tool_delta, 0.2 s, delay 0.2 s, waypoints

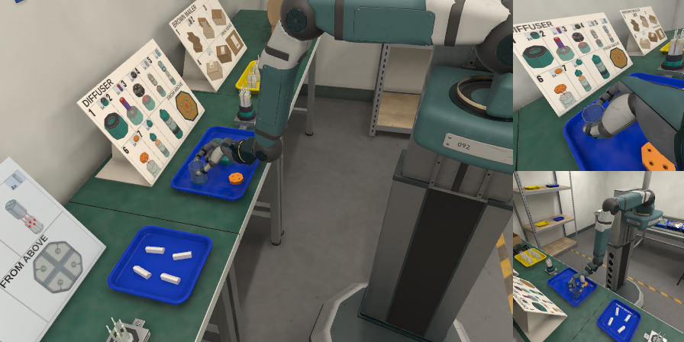R -199 701 856, -80 57 -18, -22 0 97, 28, tips 16 18 125, 15 77 125, 6 43 74. Base. Camera 758, -3 65 76, 100 5 0

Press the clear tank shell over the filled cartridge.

R500500499499500500483t500509498i500491499m500500497 B501500500
